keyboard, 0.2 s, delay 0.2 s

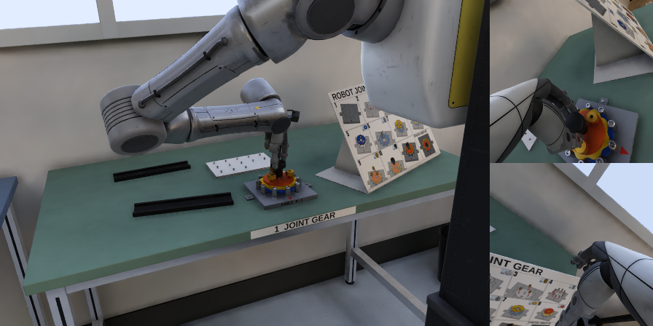R 501 161 1271, 0 100 0, -35 0 94, 104, tips 9 -10 133, 25 112 135, 7 113 135, -11 113 131. L 71 419 1048, 0 100 0, -30 0 -96, 36, tips 14 -24 134, 26 -76 136, 7 -76 135, -12 -47 60. Base. Camera 514, -2 37 93, 100 5 0

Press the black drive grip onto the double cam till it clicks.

L> f1 x15 thumb 1 -5 -3 index 0 3 -2 middle 0 2 -1
